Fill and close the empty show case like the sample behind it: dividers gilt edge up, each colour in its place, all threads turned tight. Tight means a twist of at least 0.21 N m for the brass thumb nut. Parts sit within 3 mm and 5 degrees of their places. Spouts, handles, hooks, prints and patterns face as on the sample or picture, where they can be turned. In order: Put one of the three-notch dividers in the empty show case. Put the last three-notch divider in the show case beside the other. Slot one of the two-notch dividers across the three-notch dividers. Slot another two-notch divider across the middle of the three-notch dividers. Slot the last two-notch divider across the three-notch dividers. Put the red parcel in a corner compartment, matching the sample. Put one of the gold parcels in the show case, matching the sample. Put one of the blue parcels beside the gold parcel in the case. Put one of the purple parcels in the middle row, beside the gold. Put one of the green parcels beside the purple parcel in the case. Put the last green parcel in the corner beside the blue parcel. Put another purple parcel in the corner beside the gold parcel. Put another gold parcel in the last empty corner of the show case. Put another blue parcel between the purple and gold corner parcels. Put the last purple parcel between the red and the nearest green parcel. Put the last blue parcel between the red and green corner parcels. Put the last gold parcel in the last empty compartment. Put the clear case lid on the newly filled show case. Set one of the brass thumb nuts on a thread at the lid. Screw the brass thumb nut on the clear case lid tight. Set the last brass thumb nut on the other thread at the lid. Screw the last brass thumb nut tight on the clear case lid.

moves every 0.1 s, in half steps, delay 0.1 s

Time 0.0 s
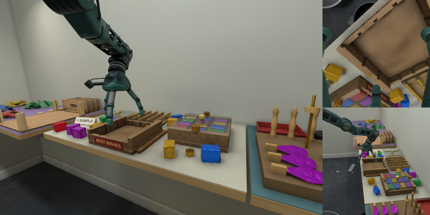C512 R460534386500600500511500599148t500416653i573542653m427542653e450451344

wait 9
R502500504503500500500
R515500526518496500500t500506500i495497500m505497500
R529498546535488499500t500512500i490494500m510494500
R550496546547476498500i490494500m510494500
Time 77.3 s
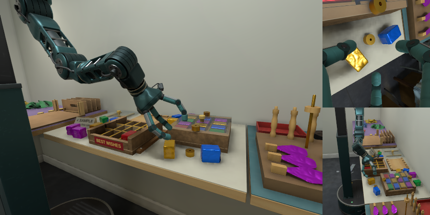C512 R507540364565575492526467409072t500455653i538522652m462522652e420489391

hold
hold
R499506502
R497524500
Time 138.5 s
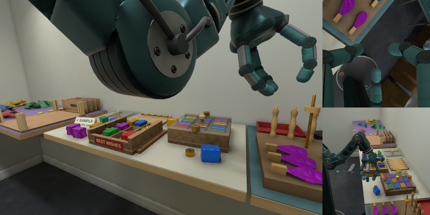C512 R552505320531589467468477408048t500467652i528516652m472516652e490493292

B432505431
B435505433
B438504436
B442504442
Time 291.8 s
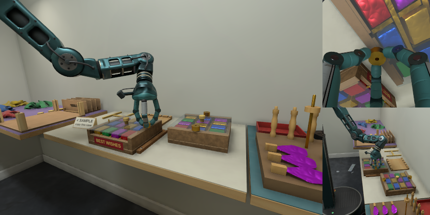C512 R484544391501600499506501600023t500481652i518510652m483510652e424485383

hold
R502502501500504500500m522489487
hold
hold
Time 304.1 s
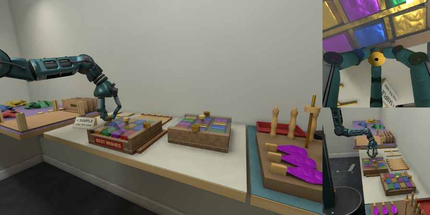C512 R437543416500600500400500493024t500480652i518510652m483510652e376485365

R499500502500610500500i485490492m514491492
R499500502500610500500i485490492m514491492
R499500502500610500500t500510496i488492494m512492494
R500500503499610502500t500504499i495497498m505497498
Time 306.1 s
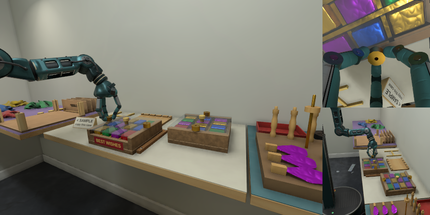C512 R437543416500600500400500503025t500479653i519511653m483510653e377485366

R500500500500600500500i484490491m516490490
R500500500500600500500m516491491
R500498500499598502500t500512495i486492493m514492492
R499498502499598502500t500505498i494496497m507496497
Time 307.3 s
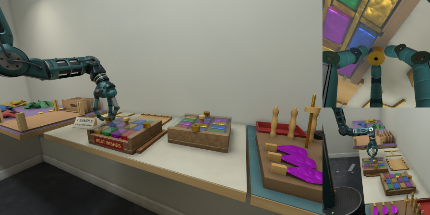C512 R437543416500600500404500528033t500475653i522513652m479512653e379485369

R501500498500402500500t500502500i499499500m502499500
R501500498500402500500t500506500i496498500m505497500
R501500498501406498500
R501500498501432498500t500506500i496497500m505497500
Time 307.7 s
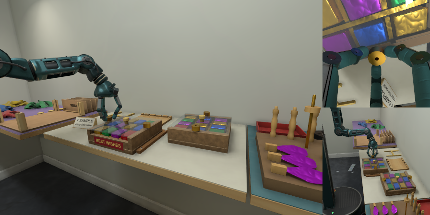C512 R437543416500600500412500452027t500479653i520511653m481511653e374485363

R500500500501468498500t500501499i499499499m502499499
R500500500t500506497i493496496m509495495
Rt500510495i486492493m515492492
Rt500514494i483490491m518490490
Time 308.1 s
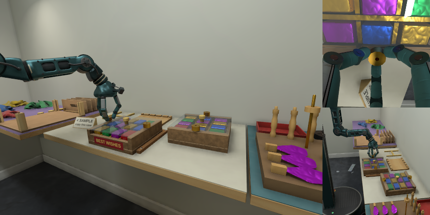C512 R437543416500600500416500445024t500481652i519511652m483510652e374485362

Rt500513494
hold
R500498497
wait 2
R498498499499538502500
R498498499499578502500
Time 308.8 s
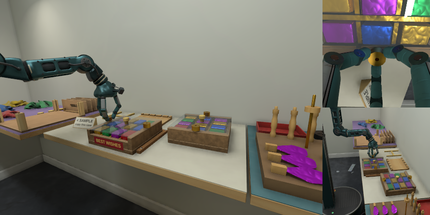C512 R437543416500600500414500448023t500481652i518511652m483510652e374485362

R498498499500594500500
R498498499500598500500
R498498499498600499500
R498498499498600499500
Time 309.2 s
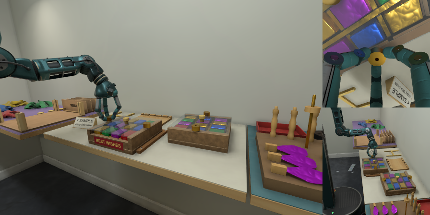C512 R438543416499600500401499515023t500481652i518511652m483510652e379485369

R497498500500598500500
R497498500500598500500t500510496i487493494m514492493
R497498500499598502500t500504499i495497498m506497498
R499498502499590502500t500499500i501500500m499500500
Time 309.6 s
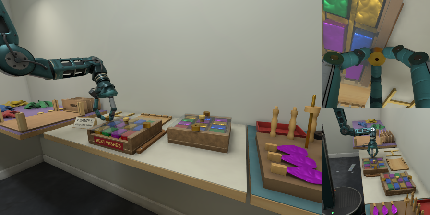C512 R438543416501600501438500578024t500481652i518511652m483510652e387483378

R499498502499524502500t500499500
R499498502500448500500t500498500i502501500m498501500
R497498500502410501500t500498499
R498498499500402500500t500498499i503502500m497502500
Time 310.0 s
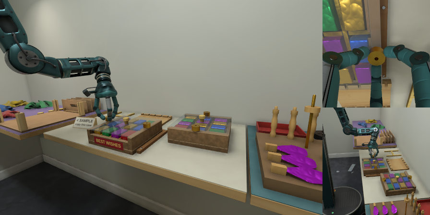C512 R437543416500600500438500578029t500477653i520512652m481511653e385483376

R498500499500400500500t500498499i502501500
R500502500500402500500i501500500
R501502498501402498500t500499500
R501500498501402498500t500501500i498499500m503498499
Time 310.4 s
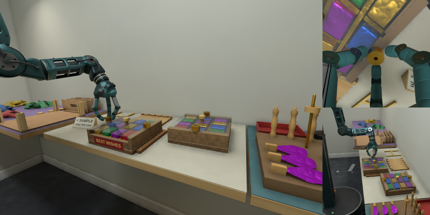C512 R437543416499600500401499516033t500475652i522513652m478512653e377485367

R498498499500404500500t500504500i496498500m505497499
R500498500500410500500m505497500
R503500500501468498500t500504500i496498500m504498500
R501502498501542498500t500498500i499499500m499500500
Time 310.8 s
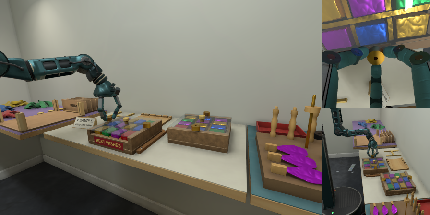C512 R437542416500600500412499453027t500478652i520511653m482511653e374485362

R498502499500586500500t500503499i494497498m506496497
R500500500500598500500t500508496i489494494m512493493
R502500501500600500500t500514494i485491492m517490491
R502500501500598500500
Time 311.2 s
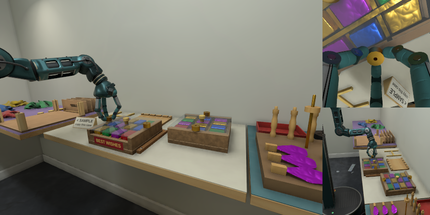C512 R437543416500600500401500512025t500478652i517510652m482510652e378485368

R502498501500598500500
R503498500500598500500t500511496i488493494m514491493
R503498500499600502500t500505498i494497497m507496497
R503498500499596502500t500499500i500500501m499500500
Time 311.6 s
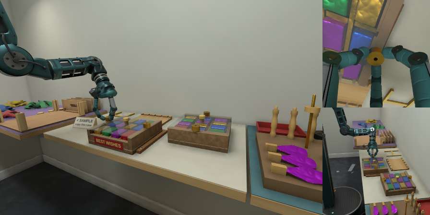C512 R437543416500600501442500581025t500478652i518510652m483510652e386483378

R501498498499540502500i501500500
R501498498500462500500t500498500i501501500m499501500
R498500499500414500500t500498500i501500499m499501500
R498500499500402500500
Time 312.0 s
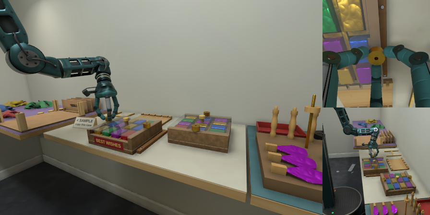C512 R438543416500600500441500580029t500477652i520512653m481511652e385483377

R498500499500402500500t500500499i500500499
R500500500500402500500t500501500
R500500500500400500500
R500500500502402501500t500499501i501500501m501499500
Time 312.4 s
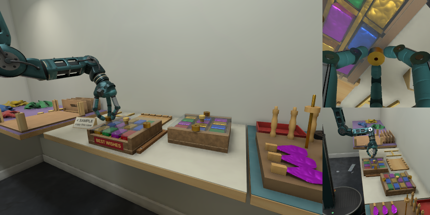C512 R437543416499600499402500520030t500476652i520512652m480511652e378485367

R498500499503404500500t500503501i497498501m504498500
R498500499501406498500t500504501
R501500498500430497500t500505500i496498500m502499500
R503500500501468498500t500502499i498499499m502499499
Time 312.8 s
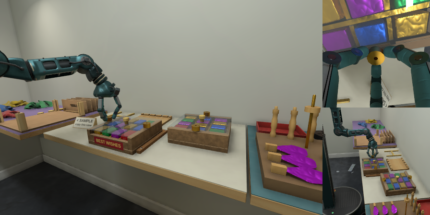C512 R437543416500600500412500452027t500478653i519511653m482511653e374485362

Rt500506497i491495496m509495496
Rt500509495i486492493m515491492
Rt500511495i485492492m516491491
Ri485492492
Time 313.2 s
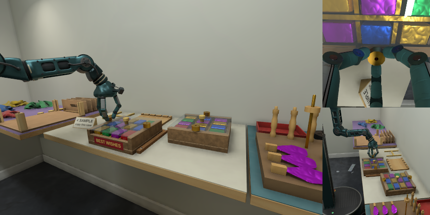C512 R437543416500600500416500446024t500480652i518510652m483510652e373485362

R500500500500508500500i485492492m516491492
R500500500499542502500i485492492
R500500500499576502500t500511495i484492491m517491491
R500500500498594499500
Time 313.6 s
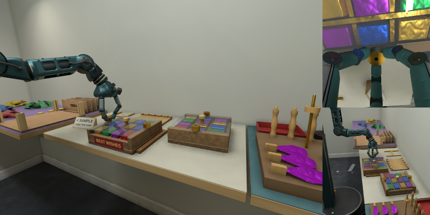C512 R437543416499600500402499481023t500480652i517510652m483510652e375485363

R500500500498598499500i484492492m517491491
R500498500500598500500i484492492m517491491
R500498500500598500500
R500500500500600500500
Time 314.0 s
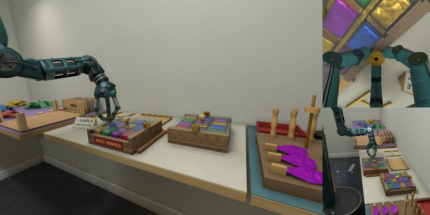C512 R437543416500600500414500552023t500480652i518510652m483510652e381484371

R500500500500600500500t500508496i488494494m513493493
R500498500500598500500t500503499i496498498m505498498
R500498500499584502500t500499500i501500500m499500500
R500500500499516502500t500499500m499501500
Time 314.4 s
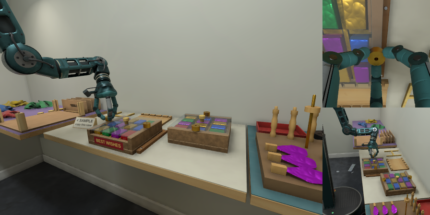C512 R437543416500600500459500591026t500479652i519511652m482510652e388482380

R500500500500444500500t500498500i501501500m499501500
R497498500500408500500t500498500i501501500m498501500
R498498499500402500500t500497500i502501500m498501500
R500500500500402500500t500498500m498501500
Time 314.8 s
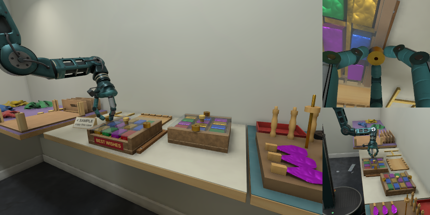C512 R437543416499600500418500557030t500476652i520512652m480511653e383484374

R500502500500402500500t500499500m498501500
R500500500501402498500m498501500
R501500498501402498500t500502500i497498500m503498500
R500500497500404500500t500505500i496497500m505497500
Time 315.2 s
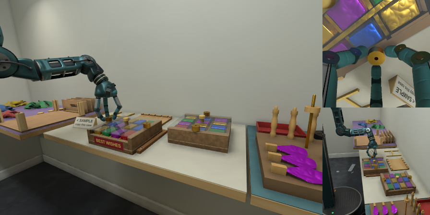C512 R437543416499600500403499478031t500476652i520512653m479512653e376485365

R501500498501414498500
R501500498501476498500t500505500i495497500m505497500
R500500500500548500500t500502499i496498498m504498498
R500500500500588500500t500506497i491495495m510494495
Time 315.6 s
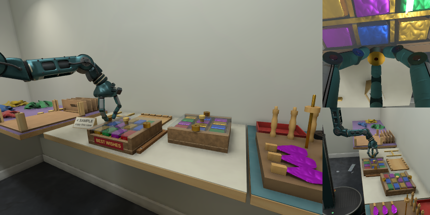C512 R437543416500600500405500469026t500479653i518511653m482511653e375485363

R500500500500598500500t500510495i486492492m515492492
R500500500500600500500t500513494i483491491m517490490
R500500500500598500500
R500498500500598500500
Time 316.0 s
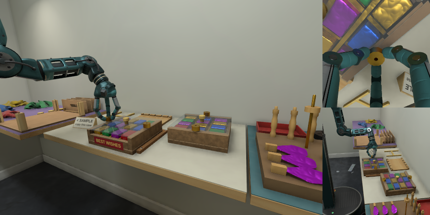C512 R437543416500600501412500548023t500480652i517510652m483510652e380485370

R500498500499600502500t500510496i487492493m514492493
R502498501499600502500t500504498i494497497m506496497
R500498500499592502500t500499500i501500500m499500500
R500498500500530500500t500499500
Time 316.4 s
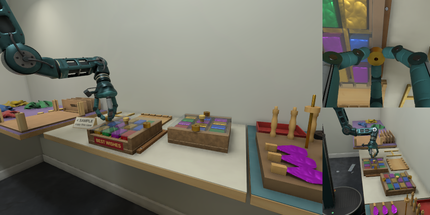C512 R437543416500600500458500591025t500479652i518510652m482510653e388482380

R500500500500454500500t500498500i501501500m499501500
R500500500500412500500t500498500i501501500m498501500
R498498499500402500500t500497500i502501500m497502500
R498500499500402500500t500498500
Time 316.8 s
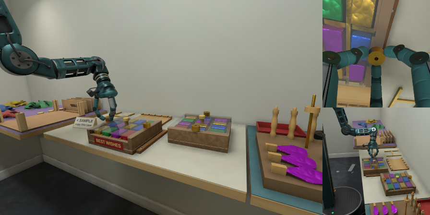C512 R437543416499600500419499559030t500476652i520512653m480512653e383484374

R500500500500402500500t500499500i502501500m498501500
R500500500501402498500
R501500498501402498500t500501500i498499500m502499500
R500500497500404500500t500504500i495497500m505497500
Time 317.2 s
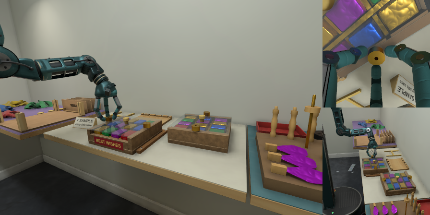C512 R437543416499600500402499481032t500475652i521512653m479512653e376485365

R498500499501406498500t500504500
R500500500501434498500t500504500i495497500m505497500
R503500500501472498500t500499500i499500500m502499500
Rt500504499i493496497m506496497
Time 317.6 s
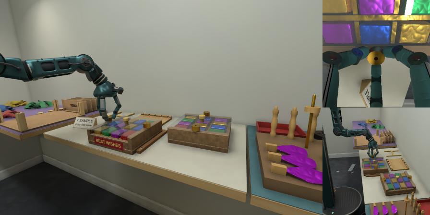C512 R437543416500600500416500445027t500477653i519511654m482511654e373485362

Rt500509496i487492493m513493493
Rt500514494i482490490m518490490
R500500500500528500500t500512494
R500500500499566502500
R500500500499588502500t500511495
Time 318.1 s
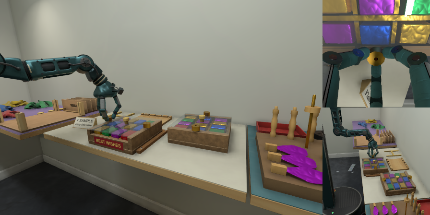C512 R437543416499600500406499466024t500479652i517510652m483510652e374485363

R500498500498596499500
R500498500498598499500
R500500500500600500500
R500498500500600500500
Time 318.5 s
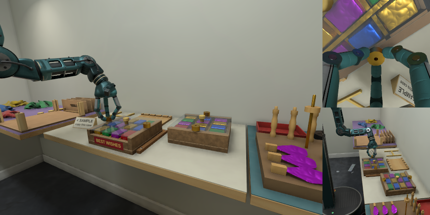C512 R437543416500600500407500537023t500479652i517510652m483510652e380485370

R500498500500598500500m516491491
R500500500500598500500t500505498i492496496m508496496
R500498500499598502500t500499500i500500501m500500501
R500498500499548502500i501500500m499500500
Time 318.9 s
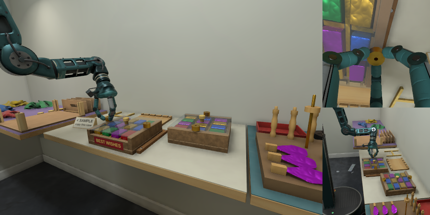C512 R437543416500600501456500590025t500478652i518510653m482510653e388482380

R500500500500468500500t500499500i501501500m499501500
R500500500500416500500t500498500i501501499m498501499
R498500499500402500500t500497499i502501499m497501499
R498500499500402500500
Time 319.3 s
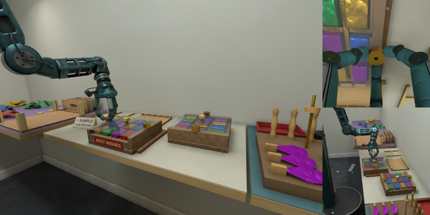C512 R437543416499600500428500569029t500477652i520512653m481511653e383484375

R500500500500402500500t500499500i503501500m497502500
R501500498501402498500
R501500498501402498500t500498501i500500501m500500501
R498500499500402500500t500503501i496498500m504498500
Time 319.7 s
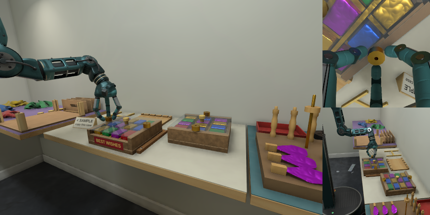C512 R437543416499600500400499503034t500475652i522513652m478513652e376485365

R498500499500404500500i495497500
R501500498501448498500i495497500m505497500
R503500500501524498500t500505500i495497500m504498500
R500500500500576500500t500505500i499500500m500500499
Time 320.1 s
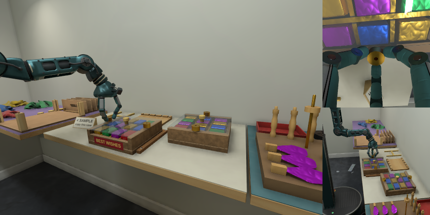C512 R437543416500600500410500457027t500477653i519511653m481511653e374485363

R500500500500594500500t500503499i496498498m504498498
R502500501500598500500t500507496i489494494m510494495
R499500502500600500500t500511494i483490491m516491492
R499500502498600499500t500513494i482490490m518490491
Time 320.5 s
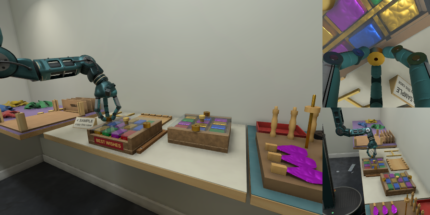C512 R437543416499600501403499524025t500479652i517510653m482510652e380485370

R502498501498600499500
R502498501500598500500t500507497i490495495m509495496
R502498501500598500500t500501500i499500500m501500500
R500498500499562502500t500499500i501500500m499501500
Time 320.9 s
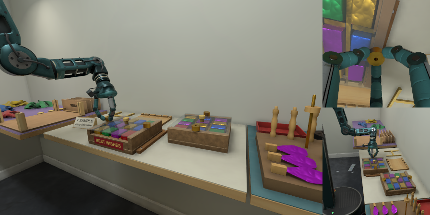C512 R437543416501600500453500588025t500479652i518510653m482510652e387482379

R500498500499484502500t500498500i501501500m498501500
R500500500502424501500t500498500i501501500m498501500
R500500500502404501500t500497500i502501500m498501500
R498500499500402500500t500497500m498501500
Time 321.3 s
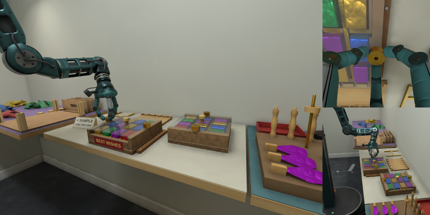C512 R437543416500600500431499572029t500477653i520511653m480511652e384484375

R500500500500400500500t500499499i502501499
R500500500500402500500i502501499m499501500
R500500500501402498500t500501500
R500500497501402498500t500504501i496497500m504498500
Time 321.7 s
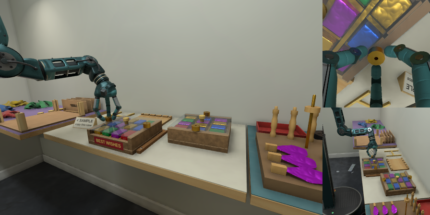C512 R437543416499600499400499497033t500475652i522513652m479512653e377485366

R500500497501404498500i496498500
R501500498501420498500t500505500i496498500m504497500
R503500500501458498500t500500499i495497500m505497500
R500500500500488500500t500504498i495497498m505497498
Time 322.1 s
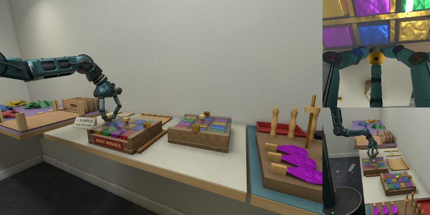C512 R437543416500600500415500447027t500479653i519511653m481511653e373485362

R500500500t500509496i489494494m511493494
Rt500514494i483490490m517490490
hold
R500500500500502500500t500512495
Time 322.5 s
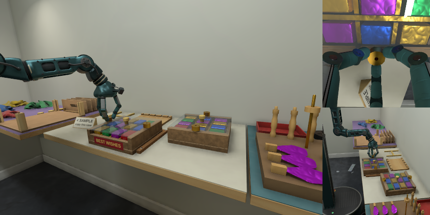C512 R437543416500600500416500446024t500480652i518510652m483510652e373485362

R500500500500530500500
R498500499500568500500
R498500499500590500500
R500500500500596500500
